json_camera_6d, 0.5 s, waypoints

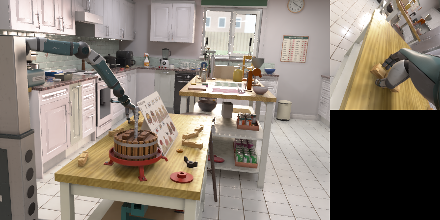R -224 70 2032, 8 99 12, 60 -14 78, 44, tips 15 17 124, 21 77 125, 4 76 125. Base. Camera 531, 4 -98 -21
{"arm": {"position": [-0.224, 0.070, 2.032], "rotation": [-0.793, -0.011, 0.609, 0.604, -0.141, 0.784], "gripper": 0.044, "thumb": [0.015, 0.017, 0.124], "index": [0.021, 0.077, 0.125], "middle": [0.004, 0.076, 0.125]}, "base": [0.000, 0.000, 0.000]}

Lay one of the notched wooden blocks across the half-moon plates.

{"arm": {"position": [-0.224, 0.069, 2.032], "rotation": [-0.794, -0.012, 0.608, 0.604, -0.143, 0.784], "gripper": 0.017, "thumb": [0.015, 0.030, 0.124], "index": [0.021, 0.063, 0.125], "middle": [0.004, 0.061, 0.126]}, "base": [0.000, 0.000, 0.001]}
